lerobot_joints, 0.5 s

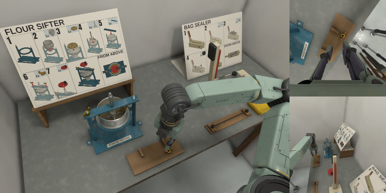R joints 70 106 -73 133 -67 91 138, 553 3 107, 0 0 -100, -95 -31 0, 29. Torso joints 594. Base. Camera 343 288 756, 50 -42 -76, -60 -80 4
{"j1.pos": 69.9, "j2.pos": 105.5, "j3.pos": -72.9, "j4.pos": 133.2, "j5.pos": -67.3, "j6.pos": 91.3, "j7.pos": 137.5, "grip.pos": 24, "t1.pos": 594.4, "forward.pos": 0.0, "left.pos": 0.0, "turn_left.pos": 0.0}

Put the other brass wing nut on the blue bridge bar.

{"j1.pos": 75.4, "j2.pos": 102.2, "j3.pos": -77.9, "j4.pos": 137.6, "j5.pos": -72.9, "j6.pos": 89.0, "j7.pos": 134.5, "grip.pos": 24, "t1.pos": 593.8, "forward.pos": -0.1, "left.pos": 0.0, "turn_left.pos": 0.0}
